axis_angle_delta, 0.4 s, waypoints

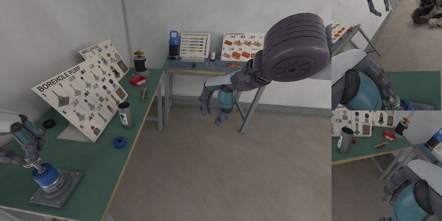R 614 -121 212, -1 1 -100, 91 42 0, 34, tips 21 31 153, 34 85 155, 9 85 154. L 446 390 182, 1 -7 -100, -54 84 -6, 8, tips 22 -42 153, 34 -71 156, 9 -71 154. Base. Camera 252 6 493, 80 6 -60, 7 -100 0

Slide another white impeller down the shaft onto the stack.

right rotation: 0.22 -0.03 0.97 0.9; gripper: 3.4; thumb: 0.0 0.0 0.0; index: 0.0 0.0 0.0
left position: 0.0 0.0 -1.0; rotation: 0.07 -0.72 -0.69 0.7; gripper: 0.0; thumb: 0.1 -0.4 -0.1; index: -0.1 0.4 -0.2; middle: 0.1 0.0 0.0
base: 0.0 0.0 0.0
